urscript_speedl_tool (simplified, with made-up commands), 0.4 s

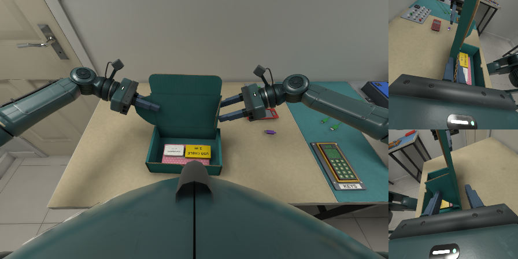R 89 376 368, -90 44 2, 5 6 100, 56. L -124 370 384, 91 42 -6, -3 -7 -100, 2. Base. Head 0 52. Camera 536, 0 79 62, 100 0 0

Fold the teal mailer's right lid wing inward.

right: speedl(in_tool([0.028, 0.012, 0.057, 0.01, 0.00, 0.00]), a=5)
right: rq_move(195)
left: speedl(in_tool([0.000, 0.000, 0.000, 0.00, 0.00, 0.00]), a=5)
left: rq_move(255)
set_base([0.000, 0.000, 0.000])
set_head([0.00, 0.00])
